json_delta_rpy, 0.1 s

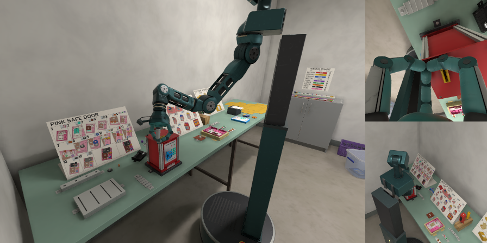R 361 424 182, 0 -1 -100, 43 -90 1, 4, tips 0 -10 135, 9 5 135, -9 5 135. Base. Camera -67 1010 559, 44 -83 -35, -88 -47 1

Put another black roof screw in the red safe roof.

{"arm": {"position": {"x": 0.0, "y": 0.0, "z": 1.0}, "index": {"index_x": 2.0, "index_y": 0.0, "index_z": 0.0}, "middle": {"middle_x": -2.0, "middle_y": 0.0, "middle_z": 0.1}}}
